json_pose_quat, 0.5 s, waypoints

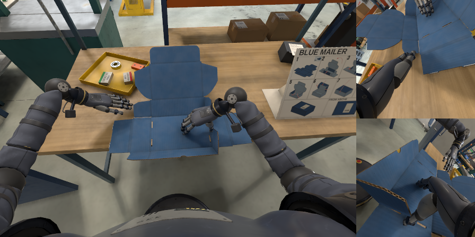R 429 -118 835, 1 3 -100, -2 100 3, 96, tips 16 -13 122, 21 106 124, 4 107 125, -12 107 121, -28 101 104. L 540 271 839, -2 3 -100, -32 95 4, 30, tips 56 -104 74, 27 -143 97, 4 -153 102, -18 -145 97, -40 -123 85. Base. Head -5 57. Camera 117 -6 1428, 54 -5 -84, -9 -100 0
{"right": {"position": [0.429, -0.118, 0.835], "rotation": [0.006, -0.008, 1.000, 0.017], "gripper": 0.096, "thumb": [0.016, -0.013, 0.122], "index": [0.021, 0.106, 0.124], "middle": [0.004, 0.107, 0.125], "ring": [-0.012, 0.107, 0.121], "little": [-0.028, 0.101, 0.104]}, "left": {"position": [0.540, 0.271, 0.839], "rotation": [0.006, 0.164, -0.986, -0.018], "gripper": 0.030, "thumb": [0.056, -0.104, 0.074], "index": [0.027, -0.143, 0.097], "middle": [0.004, -0.153, 0.102], "ring": [-0.018, -0.145, 0.097], "little": [-0.040, -0.123, 0.085]}, "base": [0.000, 0.000, 0.000], "head": [-0.087, 0.997]}

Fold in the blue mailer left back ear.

{"right": {"position": [0.429, -0.118, 0.824], "rotation": [0.000, -0.005, 1.000, 0.018], "gripper": 0.090, "thumb": [0.013, -0.007, 0.123], "ring": [-0.013, 0.108, 0.121], "little": [-0.028, 0.104, 0.103]}, "left": {"position": [0.519, 0.236, 0.829], "rotation": [0.000, 0.057, -0.998, 0.002], "index": [0.027, -0.143, 0.098], "little": [-0.040, -0.122, 0.085]}, "head": [-0.074, 1.000]}
